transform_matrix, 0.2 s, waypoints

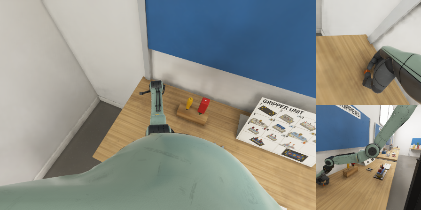R 708 177 9, -4 -11 -99, 96 29 -7, 3, tips 22 38 129, 25 67 131, 8 52 83, -13 49 74. Base. Camera 95 16 942, 49 12 -86, 24 -97 0
matrix: -0.293 0.955 -0.040 0.708 0.952 0.287 -0.106 0.177 -0.090 -0.069 -0.994 0.009; gripper: 0.003; thumb: 0.022 0.038 0.129; index: 0.025 0.067 0.131; middle: 0.008 0.052 0.083; ring: -0.013 0.049 0.074
base: 0.000 0.000 0.000

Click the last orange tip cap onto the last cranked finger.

matrix: -0.293 0.955 -0.040 0.708 0.952 0.287 -0.106 0.177 -0.090 -0.069 -0.994 0.024; gripper: 0.000; thumb: 0.023 0.047 0.126; index: 0.026 0.059 0.127; middle: 0.008 0.052 0.077; ring: -0.013 0.050 0.069
